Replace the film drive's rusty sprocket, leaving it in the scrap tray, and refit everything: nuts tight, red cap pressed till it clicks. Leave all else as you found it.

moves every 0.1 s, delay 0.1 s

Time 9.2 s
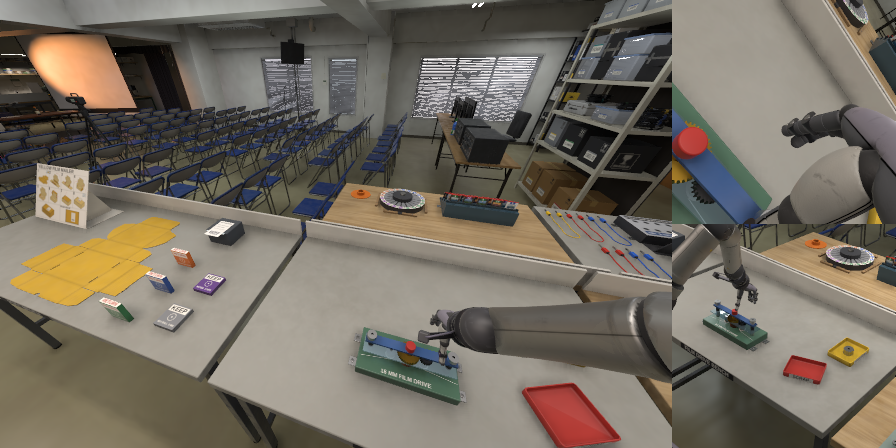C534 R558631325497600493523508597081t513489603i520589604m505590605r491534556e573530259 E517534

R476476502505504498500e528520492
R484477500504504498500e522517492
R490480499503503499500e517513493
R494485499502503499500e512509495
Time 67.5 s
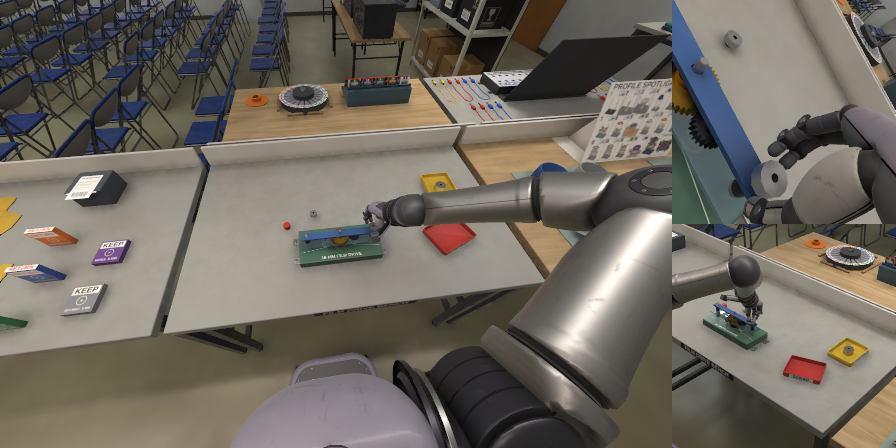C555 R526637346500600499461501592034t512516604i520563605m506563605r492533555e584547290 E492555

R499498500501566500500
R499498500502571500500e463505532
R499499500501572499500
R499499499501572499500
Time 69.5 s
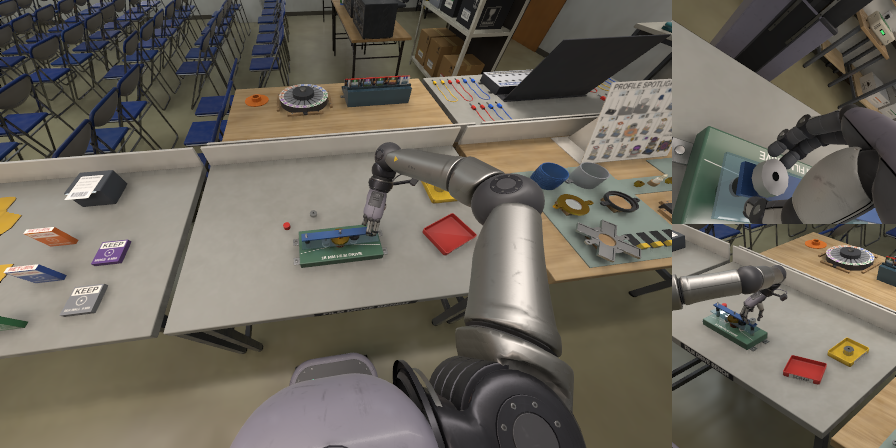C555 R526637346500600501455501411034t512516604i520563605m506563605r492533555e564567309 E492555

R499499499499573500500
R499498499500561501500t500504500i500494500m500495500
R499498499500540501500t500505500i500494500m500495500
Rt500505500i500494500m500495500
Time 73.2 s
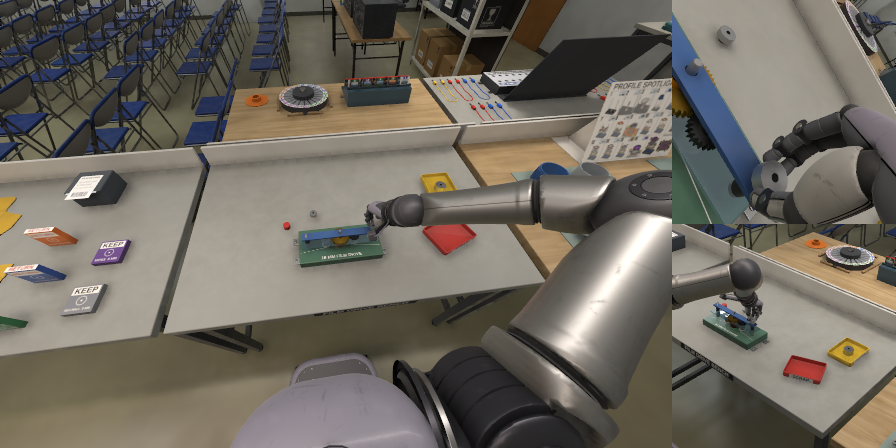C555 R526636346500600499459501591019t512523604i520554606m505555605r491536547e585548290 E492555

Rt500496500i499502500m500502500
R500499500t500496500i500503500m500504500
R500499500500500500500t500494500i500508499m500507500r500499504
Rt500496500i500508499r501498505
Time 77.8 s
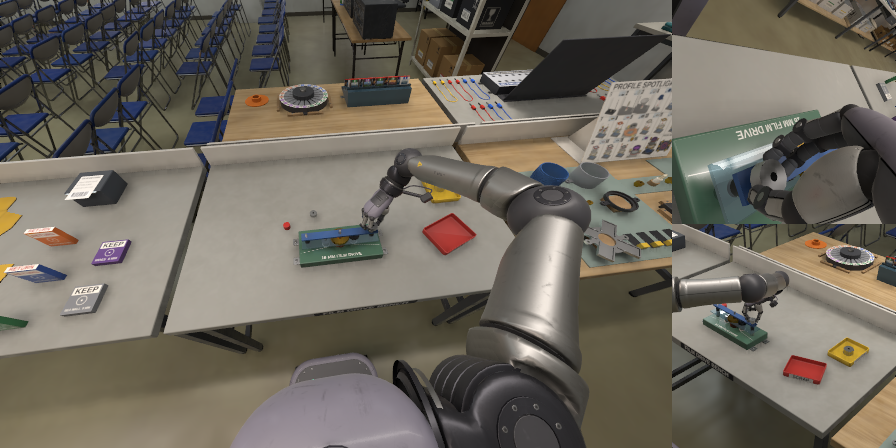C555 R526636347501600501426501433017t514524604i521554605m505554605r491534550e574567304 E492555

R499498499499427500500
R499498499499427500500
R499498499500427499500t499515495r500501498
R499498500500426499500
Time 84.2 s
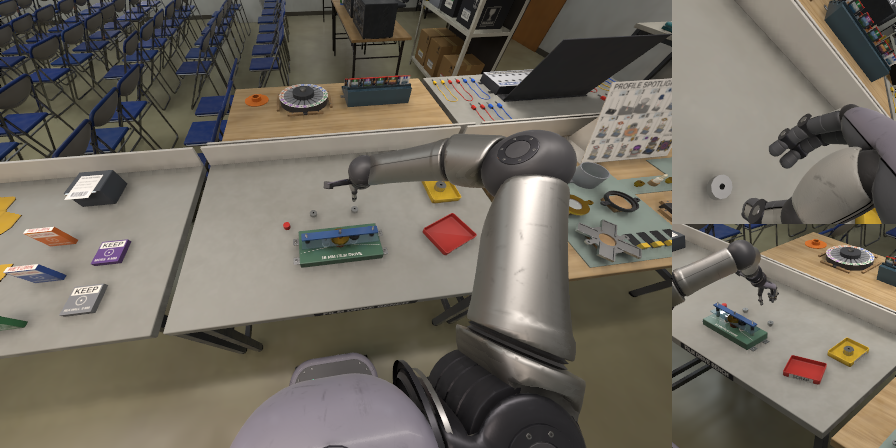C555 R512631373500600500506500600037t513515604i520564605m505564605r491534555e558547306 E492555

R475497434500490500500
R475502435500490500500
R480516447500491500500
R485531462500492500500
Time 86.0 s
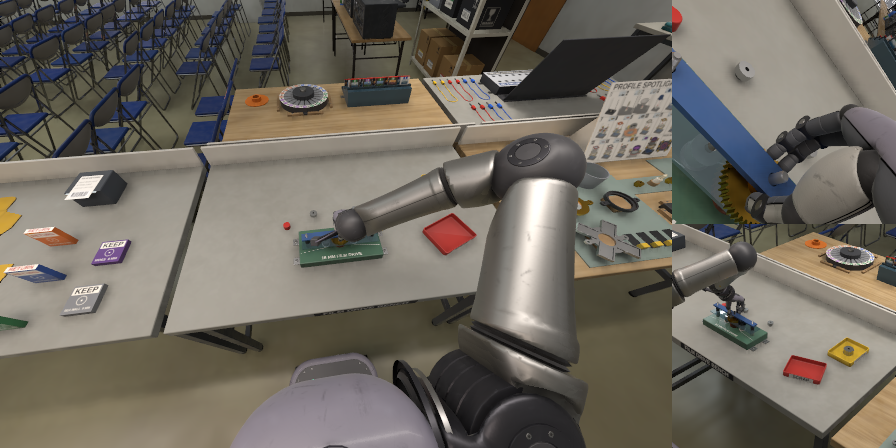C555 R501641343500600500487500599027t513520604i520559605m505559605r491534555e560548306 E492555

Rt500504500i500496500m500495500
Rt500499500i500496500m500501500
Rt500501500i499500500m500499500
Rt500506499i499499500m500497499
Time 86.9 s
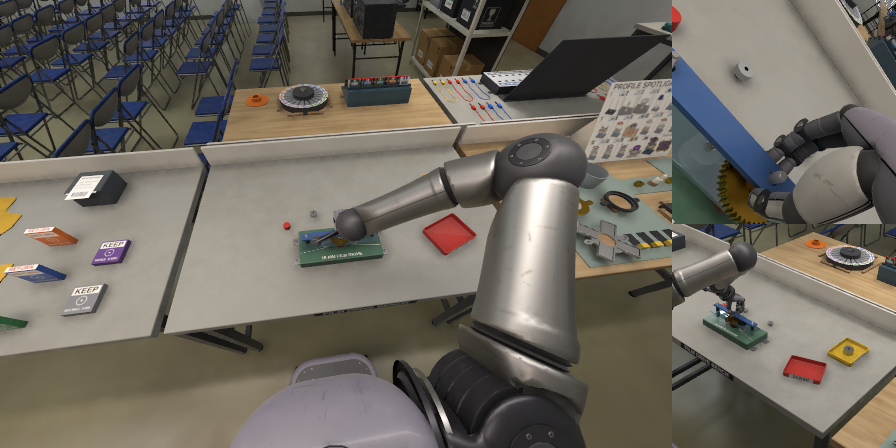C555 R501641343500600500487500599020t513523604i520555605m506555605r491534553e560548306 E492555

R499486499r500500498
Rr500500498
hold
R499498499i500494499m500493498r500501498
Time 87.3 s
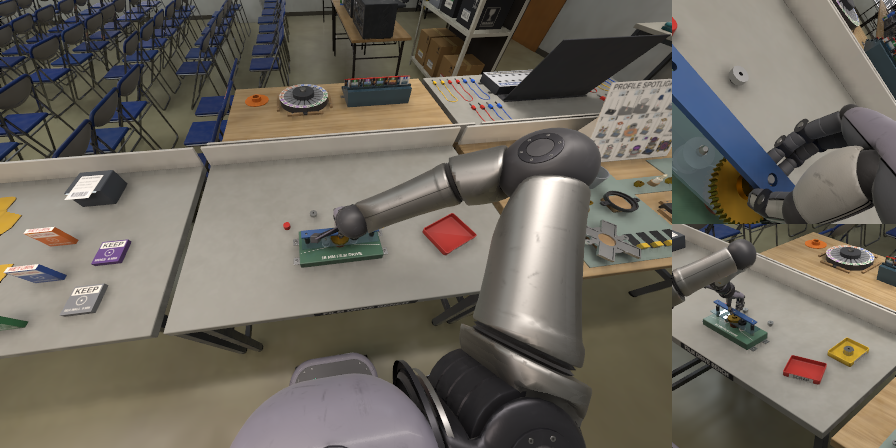C555 R501638343500600500487500599020t513522604i519555605m505554605r491534550e561546305 E492555

hold
hold
R499493499r500501498
R499488499
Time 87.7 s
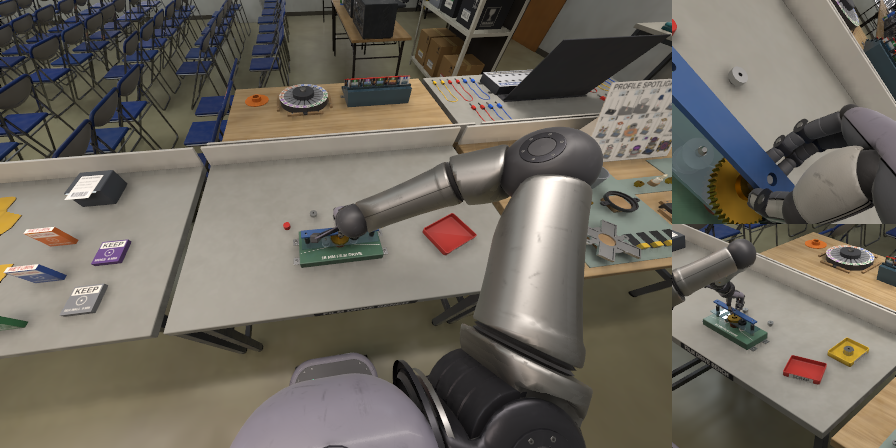C555 R501637343500600500487500599020t513523605i520555605m505554606r491535548e561546305 E492555

R499483500
R499482502
R497484515
R495488531
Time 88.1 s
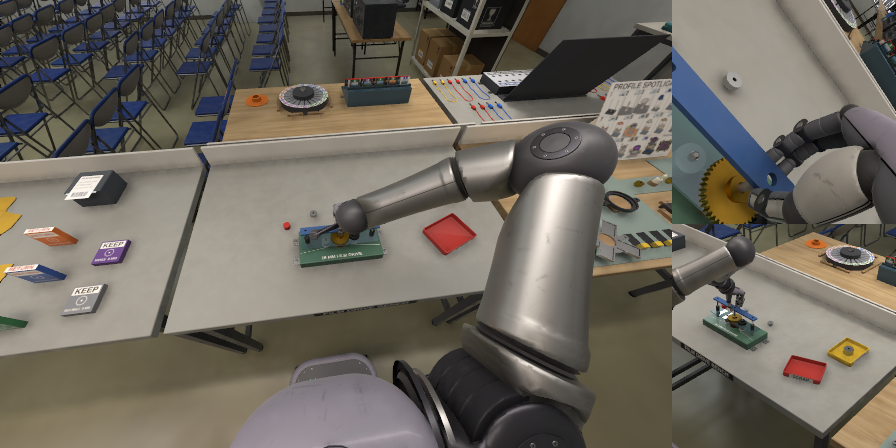C555 R501633344500600500487500599020t513522605i520555605m506554606r491536547e562543303 E492555

R492493549e483504508
R490499560500500499500e477511513
R490509564
R490520561501499499500
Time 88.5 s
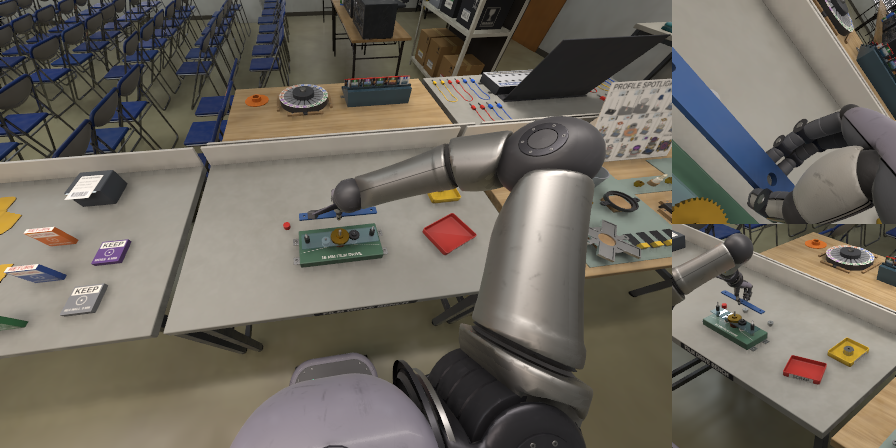C555 R499630357501600500487500599020t513522605i520555605m506554606r491536547e557543305 E492555

R492537550501499499500
R494549537
R496555523501500499500
R498551512501500499500
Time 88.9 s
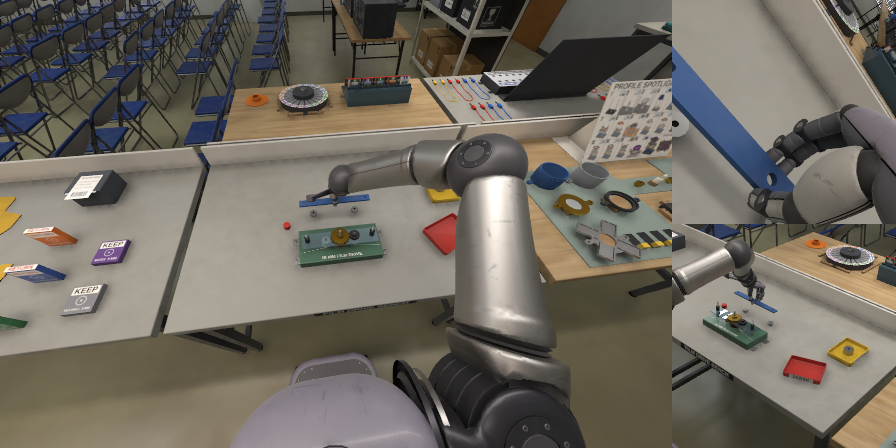C555 R497640374502600500486501599020t513522605i520555605m506554606r491536547e547553311 E492555

R499539504
R500525500
R500513499
R500505499t500510498i499496499m500494498
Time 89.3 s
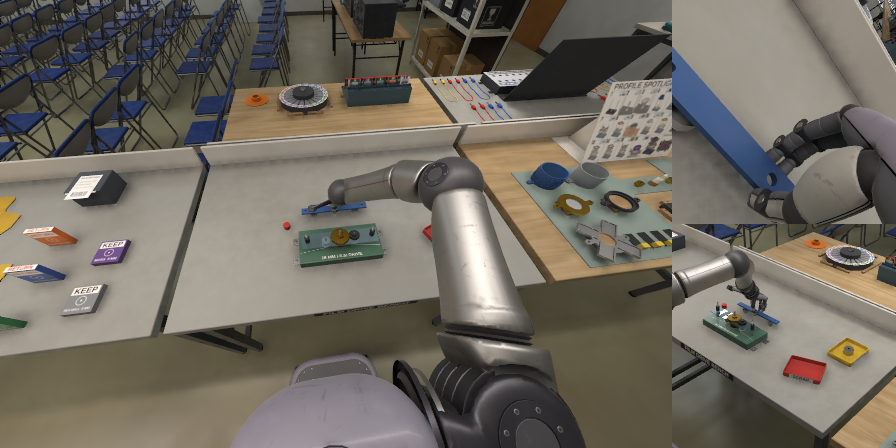C555 R496654378503600500486500599020t513522605i520555605m506554606r491536547e542564314 E492555

Rt500503499i500498499m500498499
Rt500499500i500501500m500501500
Rt500498500i500502500m500502500
Rt500497500i500504500m500504500
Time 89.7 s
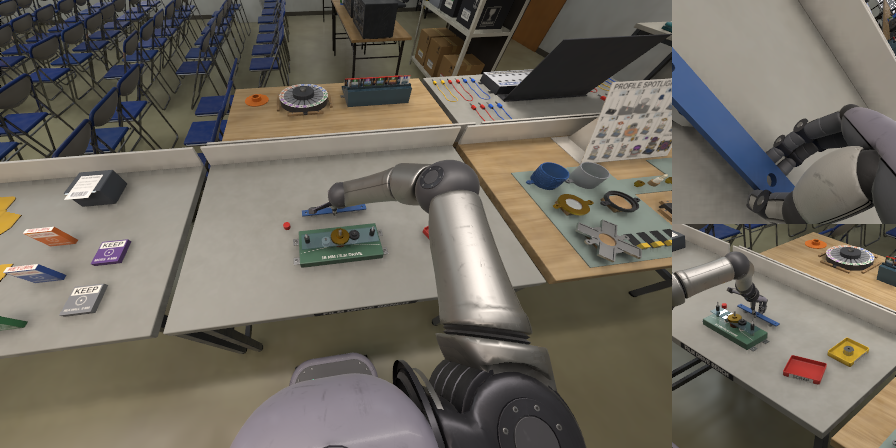C555 R496656378503600500486500599022t513521605i520555605m506555606r491536547e542565314 E492555

Rt500496500i500505500m500504500
Ri500505500m500505500r500499504
Rt500499500i500503500r500498505
Rr500498507
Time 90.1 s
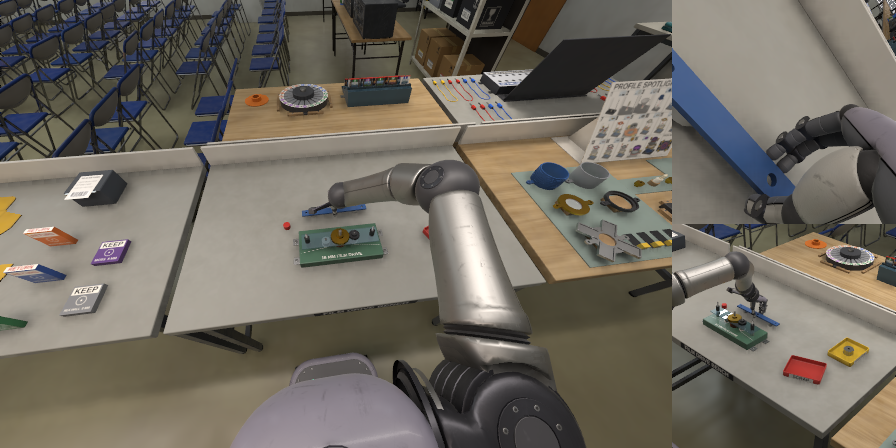C555 R496656378503600500486500599030t513517605i520560605m506560606r491536547e542565314 E492555

hold
Rr500500503
Rr500500502
hold
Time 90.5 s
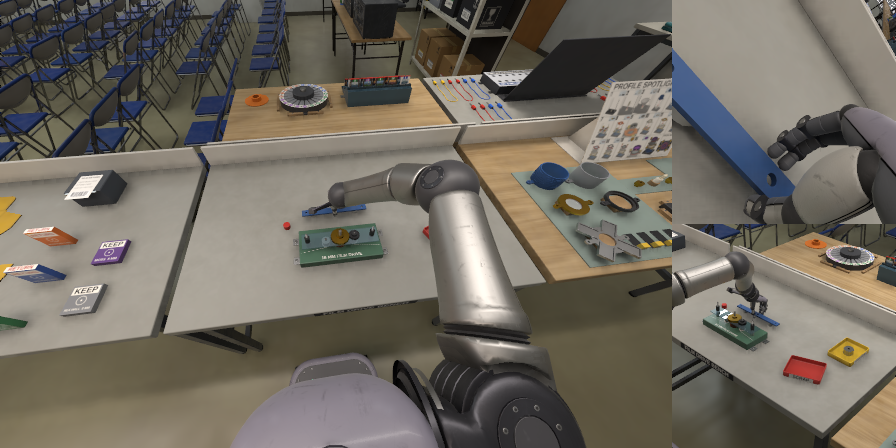C555 R496656378503600500486500599031t513518605i520561605m506562606r491534555e542565314 E492555

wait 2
R499492499
R499482499t500502500m499498499
R500465499t500501500i500498500
R500449498t500501500e514469493
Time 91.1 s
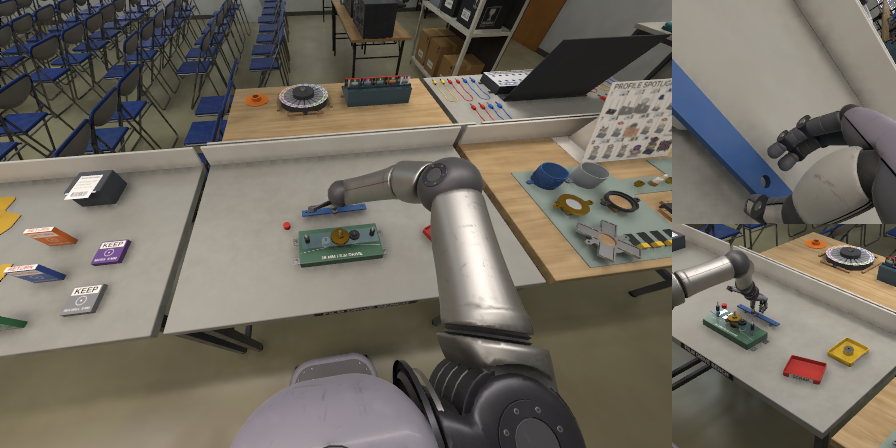C555 R496653378503600500486500599030t513518605i520561605m505561605r492534555e542563314 E492555

R502437496
R504432493
R512436485499500501500
R521445475
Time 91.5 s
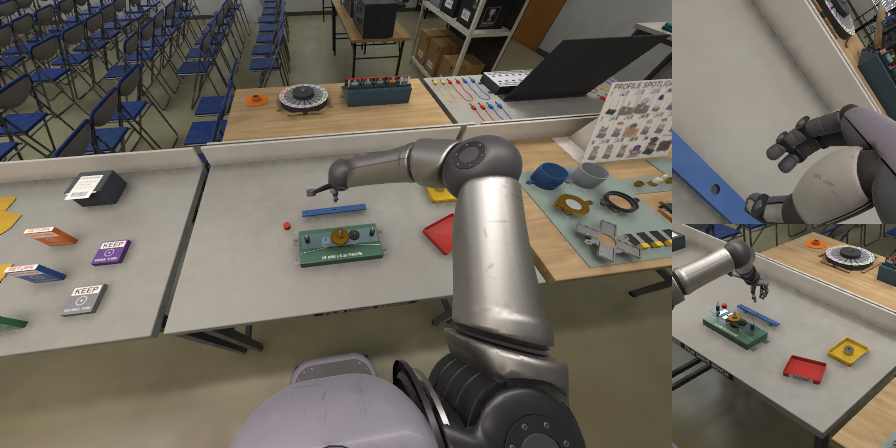C555 R497634377503600501486500599028t513519605i520559605m505560605r492534555e547552311 E492555

R534464463
R542481454
R548493448
R548500446500500501500
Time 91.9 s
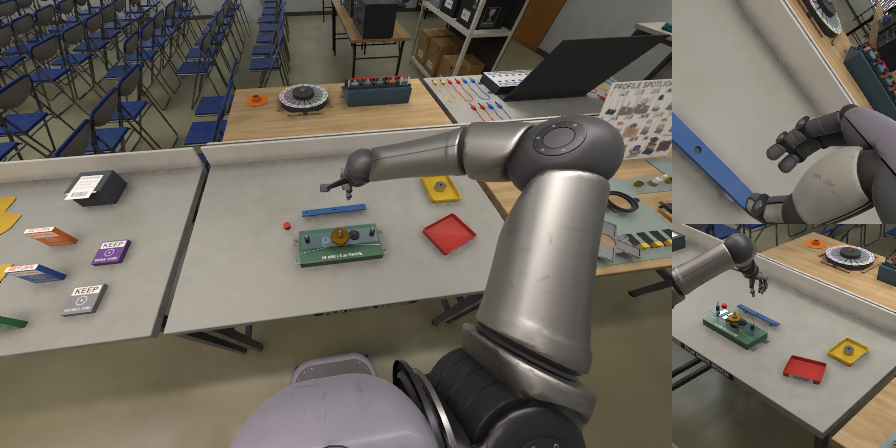C555 R508622365502600500486500599028t513519605i520559605m505560605r492534555e560541303 E492555

R544511449e555507467
R538524455e547518474
R526540468499501501500e531527490
R515550481e515531504
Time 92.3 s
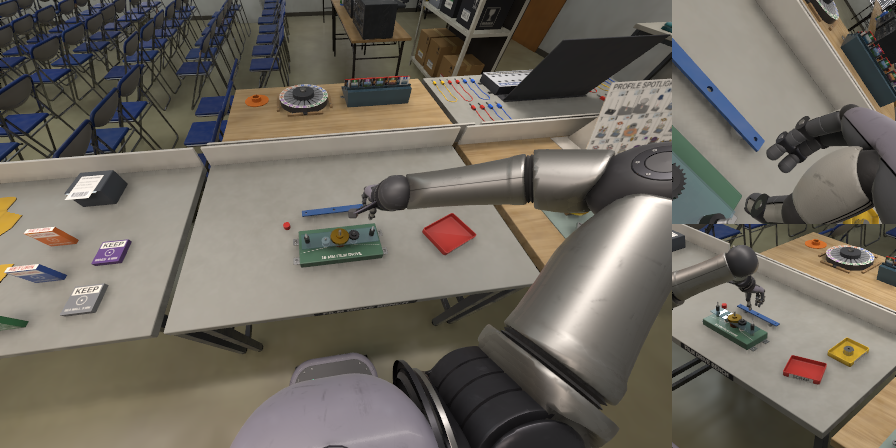C555 R523626350501600501486499599028t513519605i520559605m505560605r492534555e578541292 E492555

R506548491e504528511
R502538496e498523512
R500523498e498514508
hold
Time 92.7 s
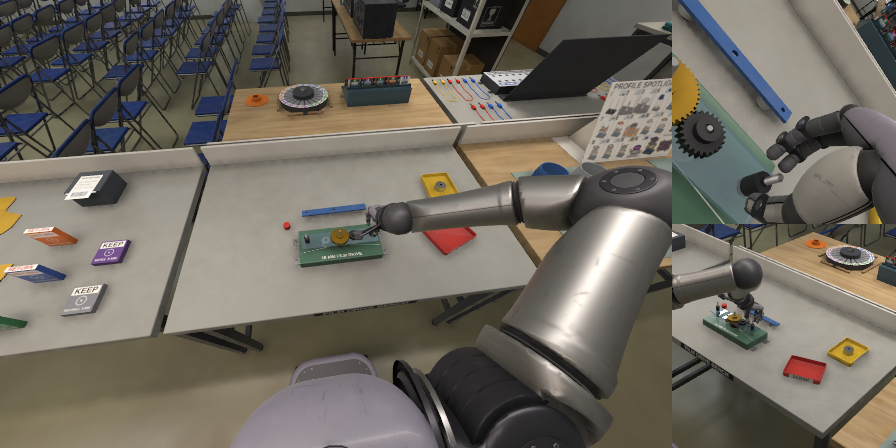C555 R526641346500600500487500599028t513519605i520559605m505560605r492534555e582550294 E492555

hold
hold
hold
R499500501
R500500501t500505500i500496500m500497500
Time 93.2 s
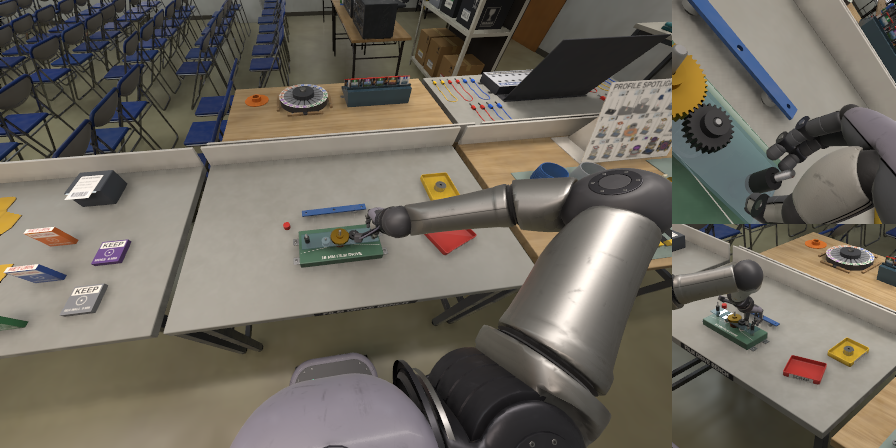C555 R526643347500600500487500599028t513519605i520559605m505560605r492534555e581552295 E492555

Ri500495500m500496500
Rt500505500i500495500m500496500
Rt500505500i500495500m500496500
Rt500504500i500495500m500496500
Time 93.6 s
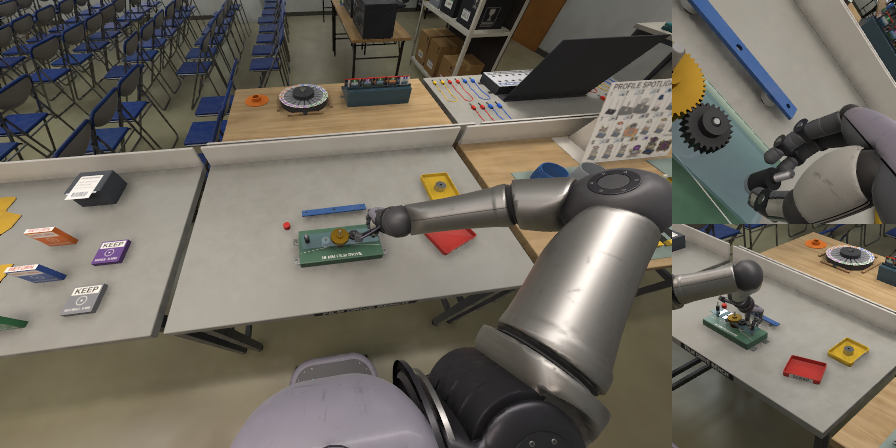C555 R526643347500600500487500599019t513524605i520554605m505556605r492534555e581552295 E492555

Rt500505500i500495500m500496500
Rt500500499i500495500m501496500
Ri500495500m501496501
Ri500499499m500496500
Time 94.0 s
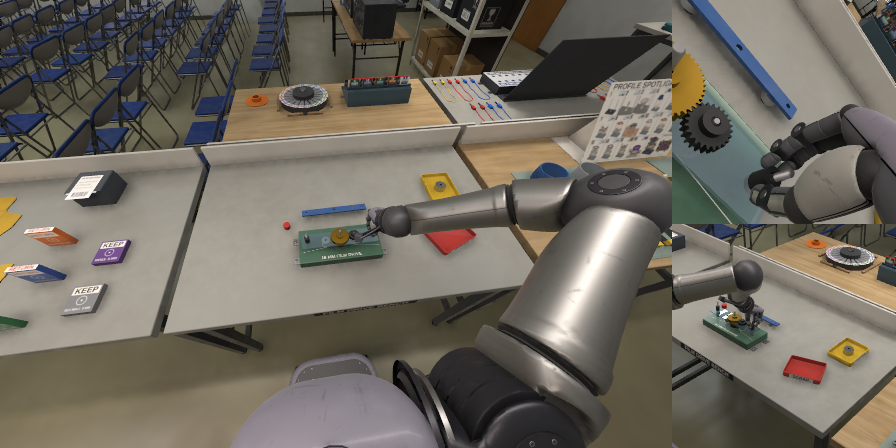C555 R526643347500600500487500599012t513525605i520549606m505551605r492534555e581552295 E492555

Ri500500499m500495500
Rt500500501m500494499
Rt500501500i500499500m500499499
Rt500507499i499497500m500499499r500500499
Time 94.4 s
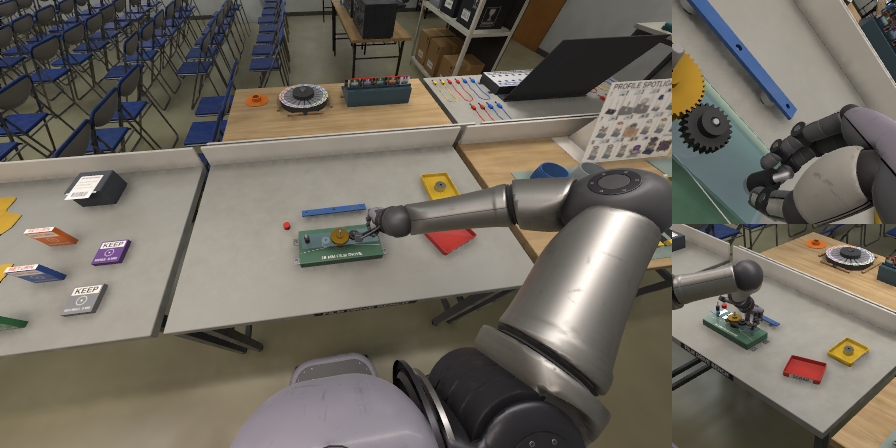C555 R526643347500600500487500599012t513524605i520549605m506547606r492534555e581552295 E492555

Rt500508498i499496499m499498498r500500497
R499497499t500505499i499497499
R499487499t501505499i499495499m500496499
R499474499r500500498
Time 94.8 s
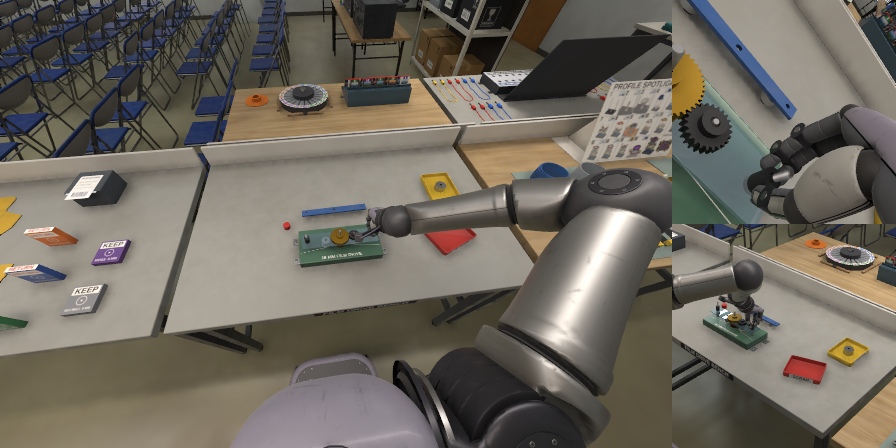C555 R526643347500600500487500599010t512525604i520548605m505547605r492534553e581552295 E492555

R499461499m500497499r500500498
R502456499e507477480
R516464501e515485475
R533478504500502500500t501506498m500498499r500501499e523497472
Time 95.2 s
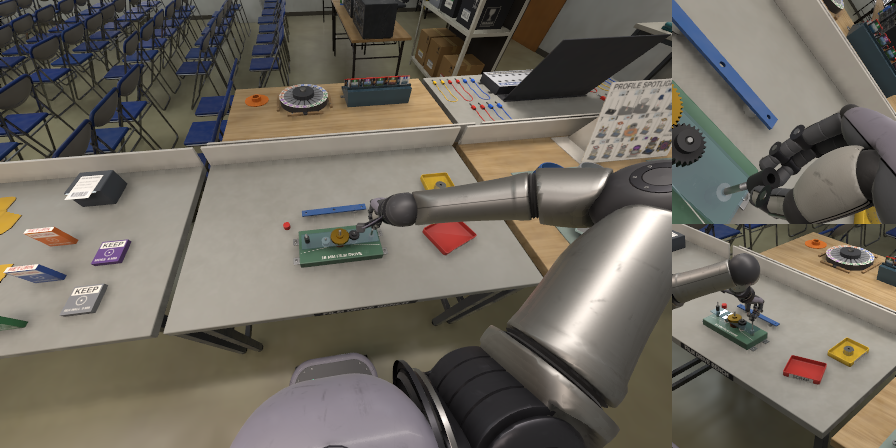C555 R526631347500600500487500599009t513525605i520547606m505546605r492534551e582546291 E492555

R546497506500504500500e527508473
R550514506500505500500e525517478
R542533505500505499500e518524490
R531547504500504499500t500508498r500501499
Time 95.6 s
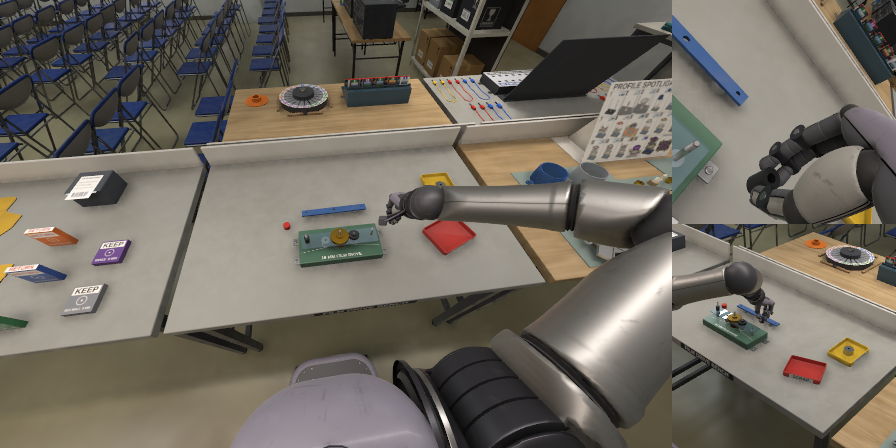C555 R540630349499600500491500600009t513525604i520547606m505546605r492535550e590547283 E492555

R519556502500505499500i499495498r500501498
R512559501500505500500
R506553500
R502544499501503500500t501508498
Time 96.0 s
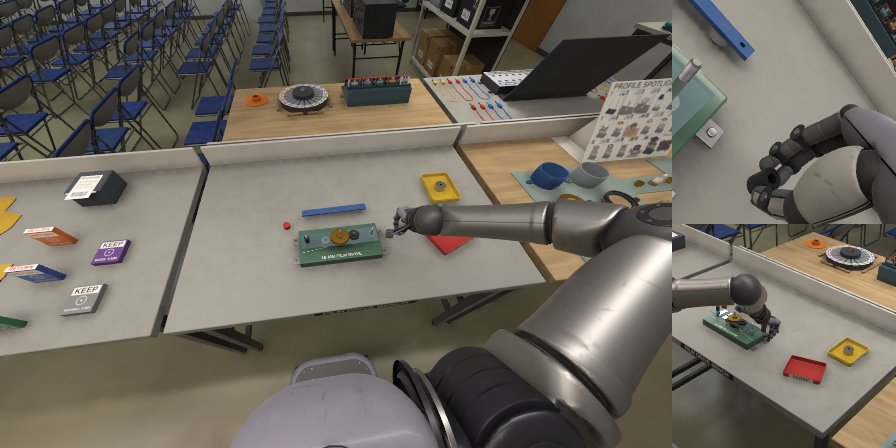C555 R547648350500600500496500600009t512525604i520547605m505546605r491535548e592556285 E492555

R500528499m500497499r500501499
Rt501506499i499496499m500498500
Rt500502500i500499500m500499500r500499500
Rt500499500i500501500m500501500r500499501
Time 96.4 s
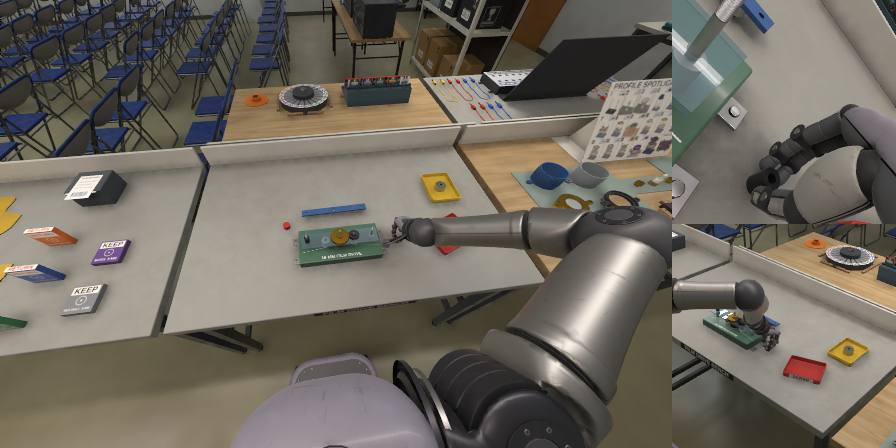C555 R548657350500600500498500600009t512525604i520547606m506546605r491536547e590562289 E492555

R499500500t500498500i500502500m500502500
Rt500497500i500503500m500504500
Rt500496500i500505500m500505500
Ri500508500m500509500r500499503
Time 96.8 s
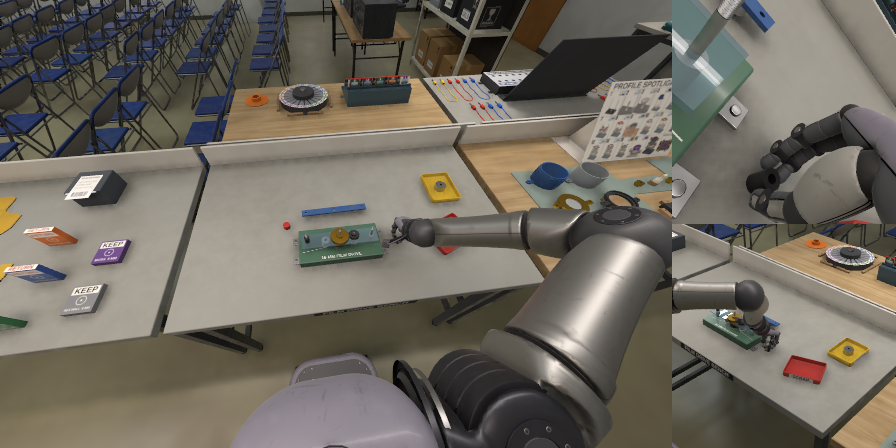C555 R548658350500600500498500600015t512522604i520550606m506549605r491535548e590563290 E492555

Rt501499500r500499505
Rt501501500
Rr500499504
hold
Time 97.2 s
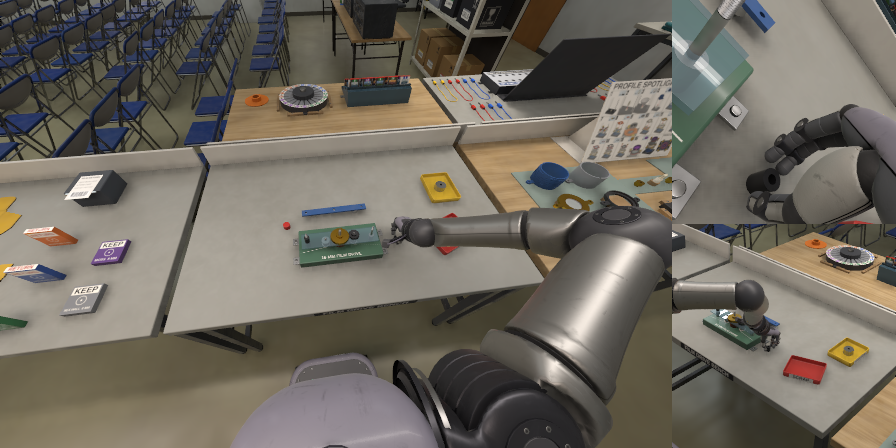C555 R548658350500600500498500600024t512521604i520557606m506557605r492534553e590563290 E492555

Rr500500502
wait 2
R499490499t500498500i500502500m500502500
R499480499e505492492
R496464499t500498500m500502500e507484487
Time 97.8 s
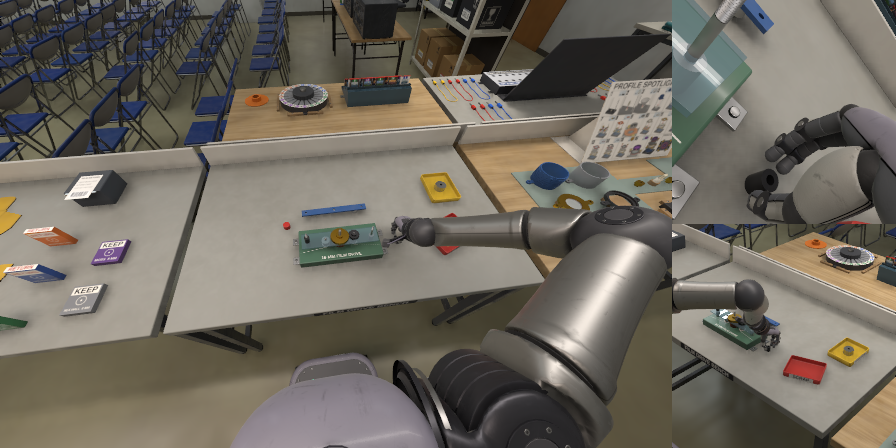C555 R548656350500600501498499600025t512521604i520558606m506558605r492534555e590562289 E492555

R492453498500499500500
R480447497500498500500
R467448495499497500500
R453458493499497500500
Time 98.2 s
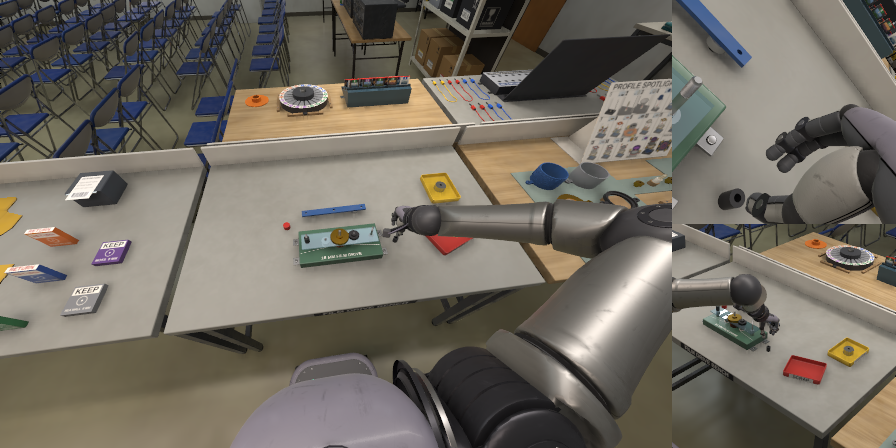C555 R544642350500600501497499600027t512519604i520559606m506559606r492534555e592556285 E492555

R442470492499497500500
R436483491e464483529
R432492490500497500500e458488533
R431497490500497500500e453493534
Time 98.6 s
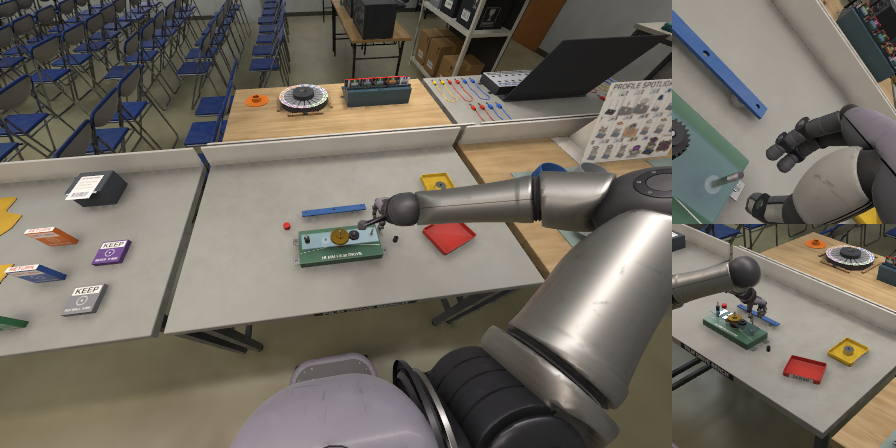C555 R526632347500600500494500600028t512519604i520559606m506559606r492534555e584547290 E492555

R430499490500497500500e450494533
R430500490500497500500e446497531
R430500489e444499528
R430502489500497501500e443502524
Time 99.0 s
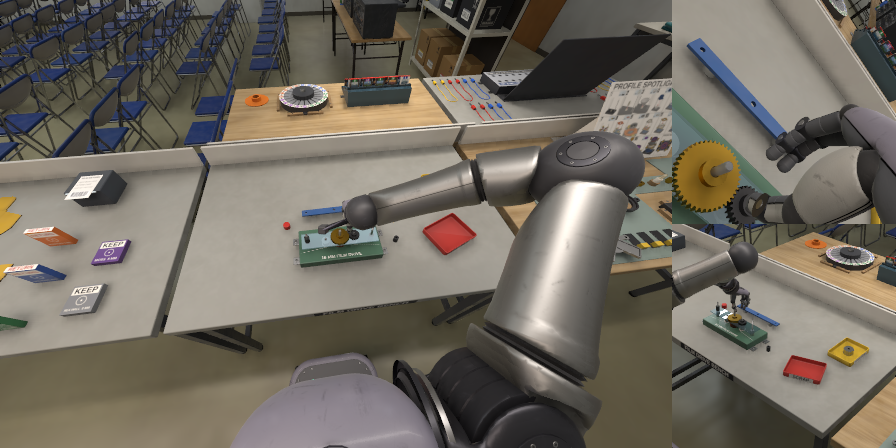C555 R504632344501600500491500600028t512519604i520559606m506559606r492534555e568545301 E492555

R431505489e442506521
R438513491500497500500e445513518
R447521492
R465526494500498500500
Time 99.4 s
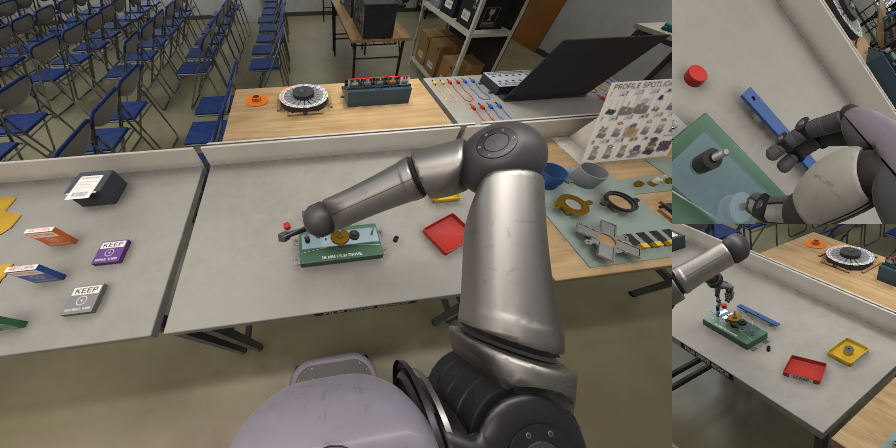C555 R483634341501600500488500599028t512519604i520559606m506559606r492534555e549546309 E492555

R482526496
R494518498
hold
hold
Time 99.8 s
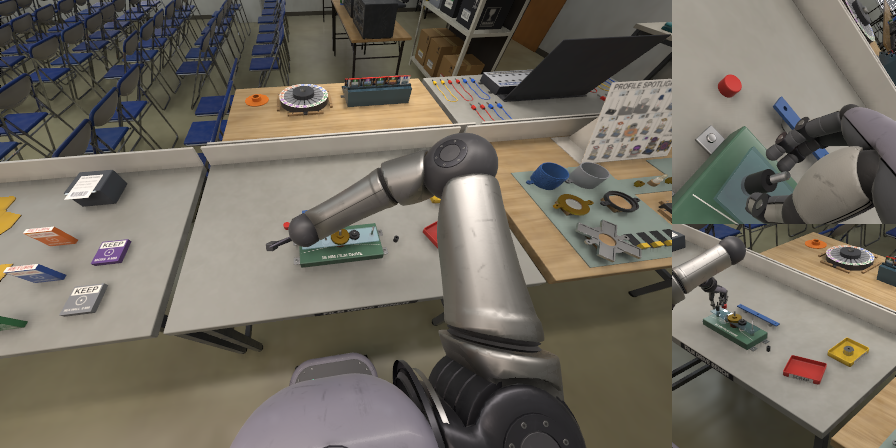C555 R476642340501600499487501599028t512519604i520559606m506559606r492534555e540552312 E492555

hold
R499500499
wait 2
R500500499
R500501499501500501500t500506500i500493500m500494500
hold
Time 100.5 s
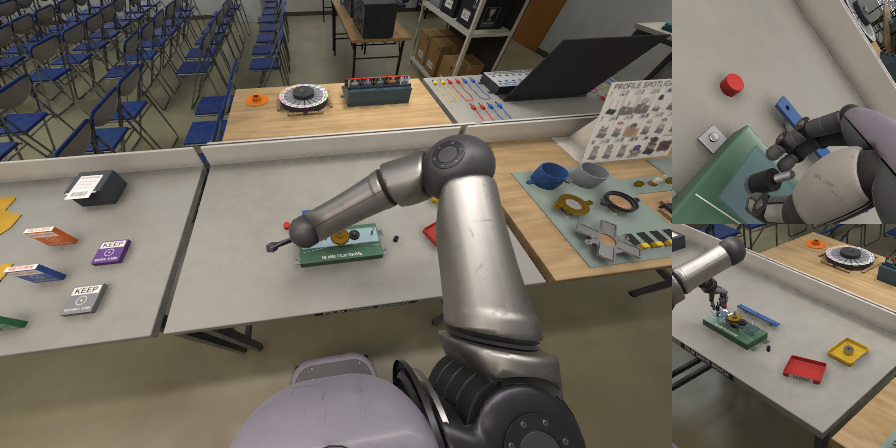C555 R476643340500600500487500599028t512519604i520559606m506559606r492534555e539553312 E492555

Ri500493500m500494500
R500499500500500500500t500504500i500493500m500494500
Rt500504500i500493500m500494500
Rt500504500i500493499m500494499
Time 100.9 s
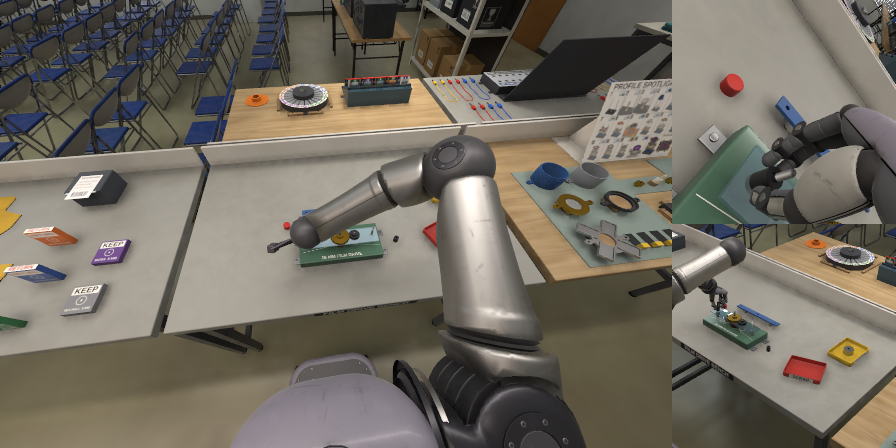C555 R476643340499600500487500599014t512525605i520551606m506553606r492534555e540553312 E492555

Rt501500500i500497499m500494500
Rt501505499i499496499m499498499
Rt501511497i499496498m499497498r500500498
Ri499495498
